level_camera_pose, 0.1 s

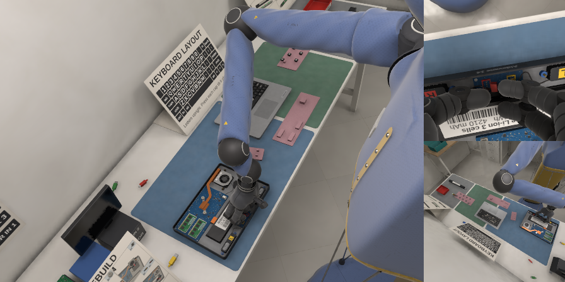R -68 1216 661, -16 99 -1, -70 -12 -71, 8, tips 0 -16 159, 15 14 159, -15 15 160. Base. Camera 1239, -11 77 63, 99 14 0
R483804415484599499430488429008t500500500i500500500m500500500 B500500500

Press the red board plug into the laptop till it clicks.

R483804415484599499430489429009t500499500i500501501
